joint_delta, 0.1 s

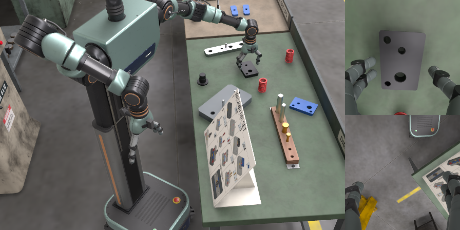R joints -7 147 123 -41 56 111, 398 -331 1360, 0 0 -100, 0 100 0, 126, tips 0 -75 146, 12 74 147, -12 74 147. L joints -10 62 57 71 -66 -164, 309 694 967, 1 0 -100, 67 74 1, 87, tips 0 53 146, 12 -52 147, -12 -51 147. Torso joints 940. Base. Camera 1019 -982 2358, -43 57 -70, 83 55 -7

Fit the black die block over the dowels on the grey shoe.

R500501500501500500500i500500500m500500500 L509488488488502492501t500500500i500500500m500500500 B500500500
